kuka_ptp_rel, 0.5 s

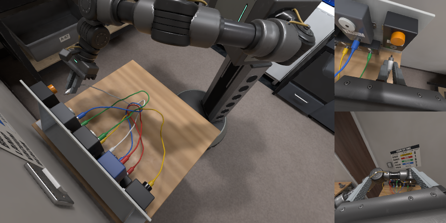R joints 115 40 -52 142 -61 -20 -23, 411 -44 544, 57 82 -7, 81 -58 -8, 110. L joints 102 -1 -120 55 -72 -13 2, 750 169 141, 52 36 -77, 57 -82 0, 14. Torso joints 698. Base. Camera 592 605 699, -23 -45 -86, -96 23 14

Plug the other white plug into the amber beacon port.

R: PTP_REL {A1 -0.10, A2 0.08, A3 0.04, A4 -0.02, A5 0.06, A6 0.03, A7 -0.11}
L: PTP_REL {A1 -0.65, A2 -0.36, A3 -0.74, A4 -3.51, A5 1.35, A6 1.08, A7 -2.74}
L: GRIP(0.3)
